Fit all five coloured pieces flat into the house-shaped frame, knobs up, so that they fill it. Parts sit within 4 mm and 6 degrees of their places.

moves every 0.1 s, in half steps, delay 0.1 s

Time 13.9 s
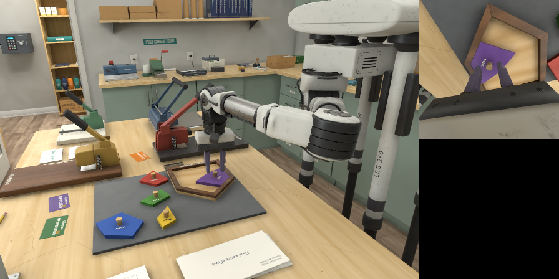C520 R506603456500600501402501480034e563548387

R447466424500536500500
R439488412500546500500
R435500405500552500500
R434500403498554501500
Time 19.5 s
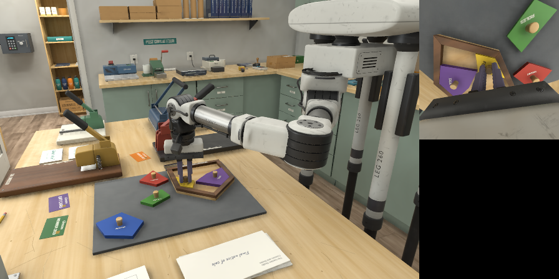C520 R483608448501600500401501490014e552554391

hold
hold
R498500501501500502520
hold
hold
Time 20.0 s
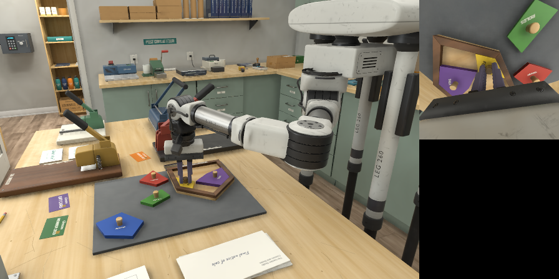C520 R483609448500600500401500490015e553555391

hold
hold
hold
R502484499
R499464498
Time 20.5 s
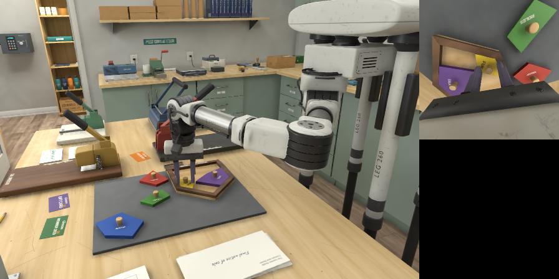C520 R483609448500600500401500490034e553555391

R488444489
R470440478
R448460460499500498500
R433486448
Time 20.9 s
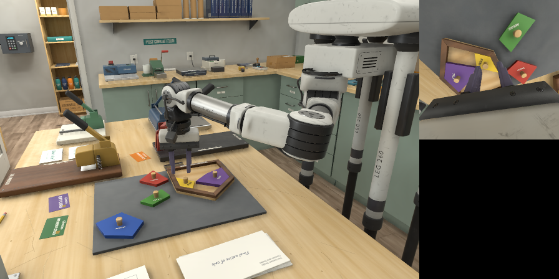C520 R479598445500600500401500490034e552550392

R430508444
R436518451
R453522462
R469520476
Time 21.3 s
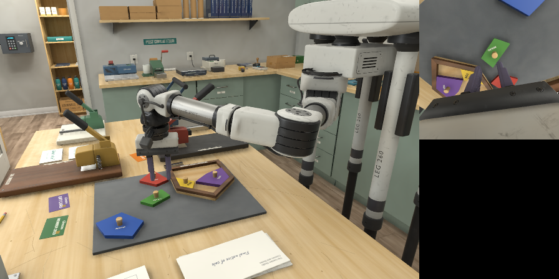C520 R466599434501600500401501490034e546549394

R486514488
R494506495
hold
hold
R500510500
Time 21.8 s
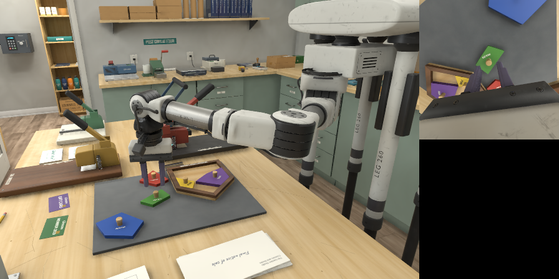C520 R463602432501600500401501490034e545550395

R500522500
R502534499
R502538499
R500534500
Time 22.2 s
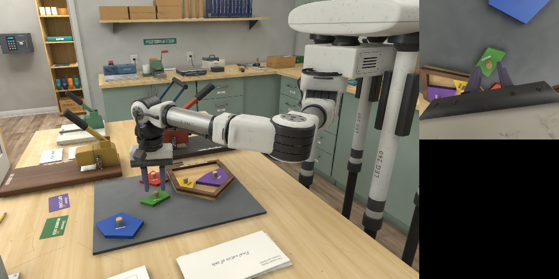C520 R463607431501600500401501490034e545552395

R500524500
R500512500
R500504500
hold
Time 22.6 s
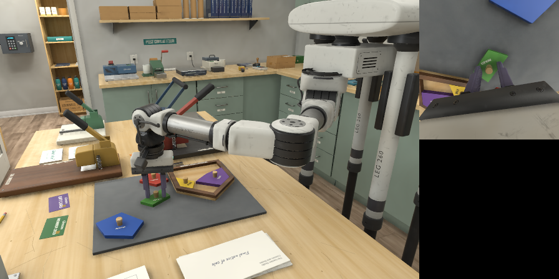C520 R463611432501600500401501490034e545555395

R500500500500500500466
hold
hold
hold
hold
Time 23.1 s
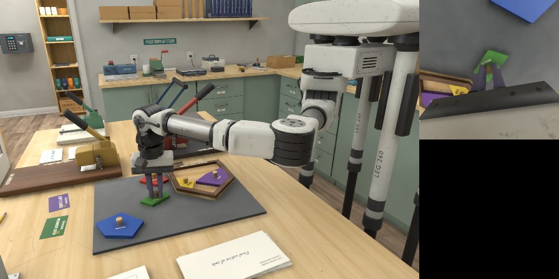C520 R463611431501600500401501490015e545555395

hold
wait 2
R500480500
R503460501500502500500e502486499
R518442505500514500500e511482495
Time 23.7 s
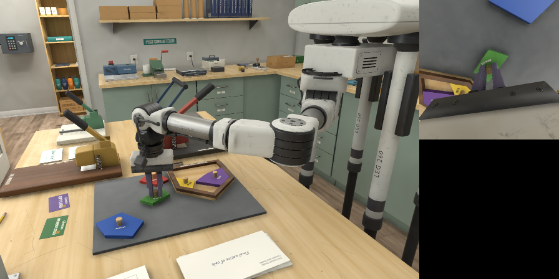C520 R463608432500600500400500490014e545554395

R537440511500528500500e524478488
R555456514500552500500
R567480519499572498500
R571494520499582498500
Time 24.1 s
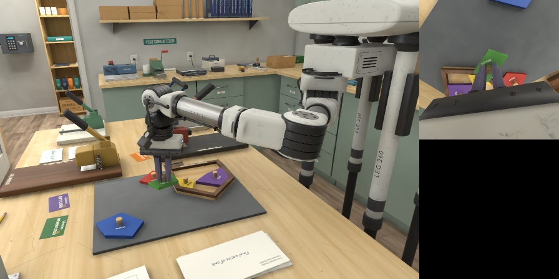C520 R472598434500600500401500517014e549550393

R574500521501584497500
R573502519502584499500
R573502519500582500500
R571510520500572500500
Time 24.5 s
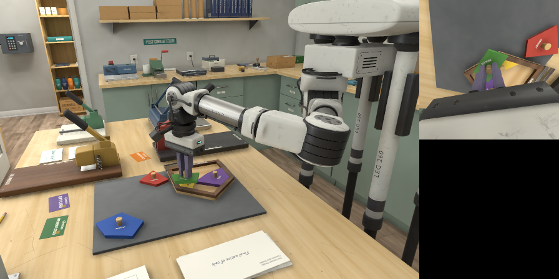C520 R487598438500600501428499570014e559551389

R567518519499558498500
R548528512499534498500
R525532507
R508522504502502499500
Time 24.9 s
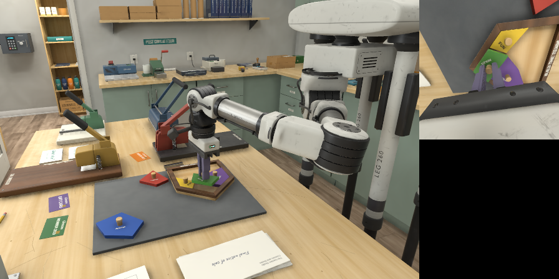C520 R498602442500600500456500590014e567555386

R503508501
hold
hold
R498506501
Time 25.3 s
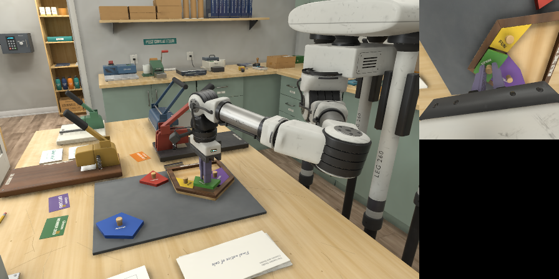C520 R499604442500600501457499590014e568556386

R498510501e498512501
R498512501
R500512500
R500512500
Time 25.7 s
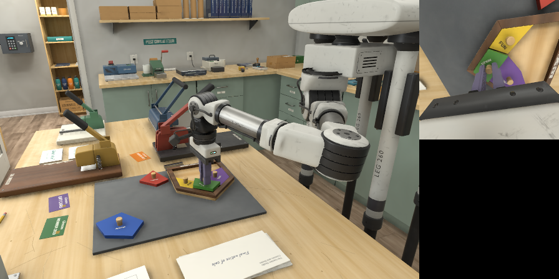C520 R499606442500600501456499590014e568558386

R500512500
R500510500
R500508500
hold
